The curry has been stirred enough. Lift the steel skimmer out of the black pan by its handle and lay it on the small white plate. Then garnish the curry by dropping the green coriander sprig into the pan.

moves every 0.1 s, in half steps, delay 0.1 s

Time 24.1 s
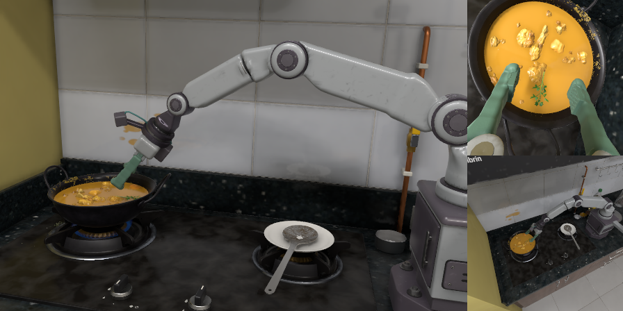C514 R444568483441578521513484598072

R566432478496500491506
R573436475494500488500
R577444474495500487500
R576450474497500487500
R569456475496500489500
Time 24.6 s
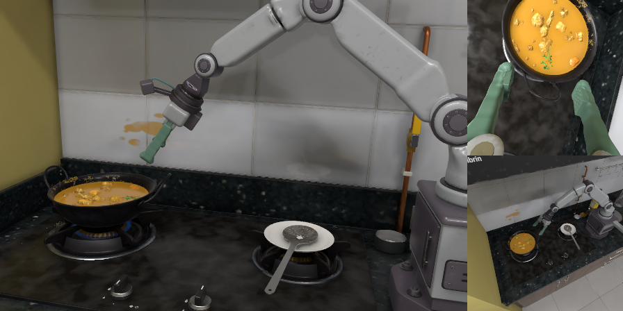C514 R463551477449584518511486598078

R551468481498500491500
R533482489
R515492495498500498500
R504498499
hold
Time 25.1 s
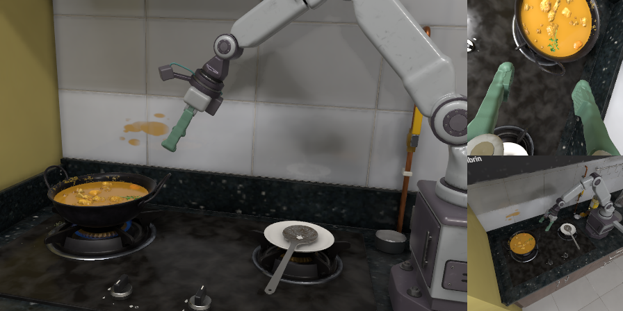C514 R471546474452586517511487599078

hold
R500500500
hold
hold
hold
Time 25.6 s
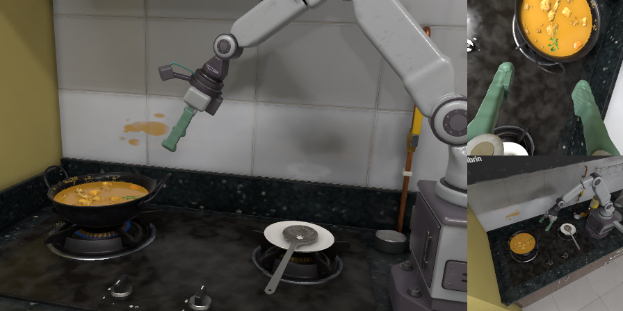C514 R471546474452586517511487599078

hold
hold
hold
hold
hold
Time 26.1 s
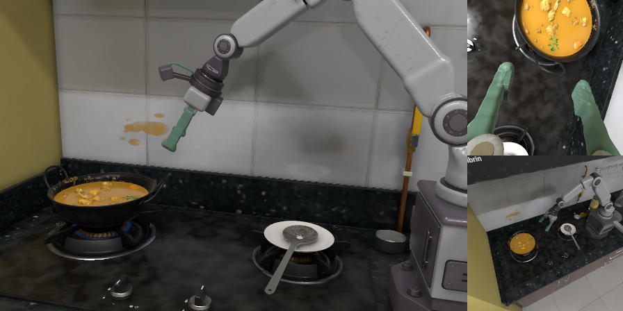C514 R471546474452586517511487599078

hold
hold
hold
hold
hold
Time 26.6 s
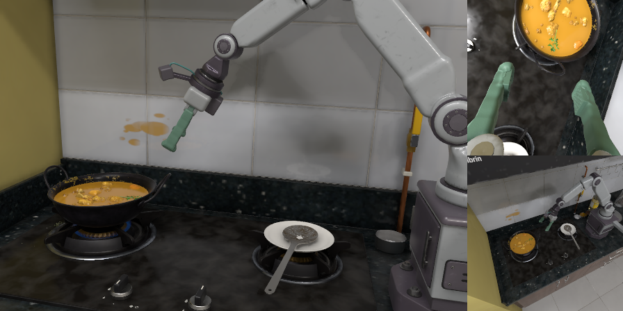C514 R471546474452586517511487599078

done
